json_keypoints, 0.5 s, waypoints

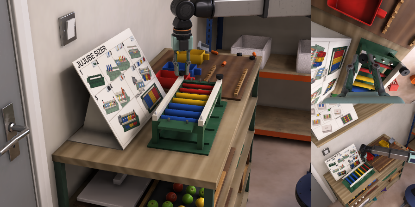R 647 -538 973, 0 0 -100, -63 77 0, 24. Base. Camera 1990 220 1526, -77 -50 -41, -54 84 -1
{"arm": {"points": [647.1, -538.1, 1092.7, 660.8, -554.9, 972.6, 632.8, -520.7, 972.8]}, "base": [0.0, 0.0, 0.000]}

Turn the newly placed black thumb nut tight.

{"arm": {"points": [647.7, -538.6, 1092.7, 652.5, -547.2, 972.7, 642.8, -529.4, 972.7]}, "base": [0.2, 0.0, 0.000]}
